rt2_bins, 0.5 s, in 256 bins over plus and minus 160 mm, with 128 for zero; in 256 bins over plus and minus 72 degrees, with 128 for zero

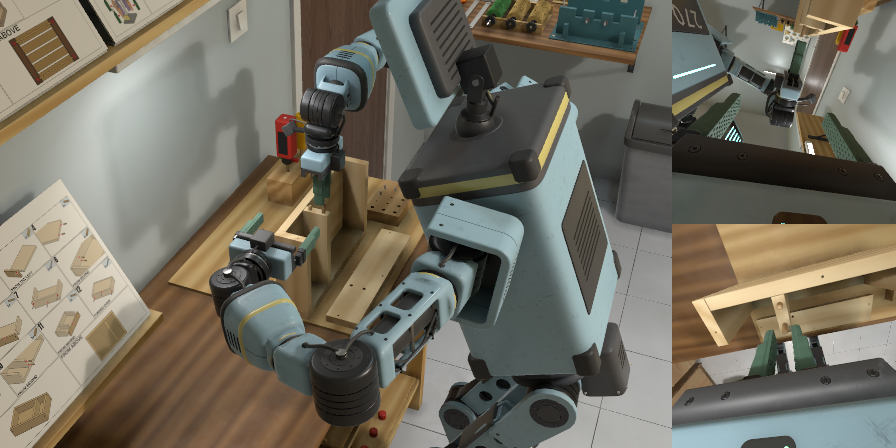R 405 -7 260, 1 0 -100, -1 -100 0, 20. L 384 215 332, -2 -100 -1, 100 -2 0, 105. Base. Camera -193 1407 1281, 30 -76 -58, -93 -37 0

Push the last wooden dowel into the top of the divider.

0 128 128 129 128 128 128 252 128 128 128 128 128 128 12 128 128 128
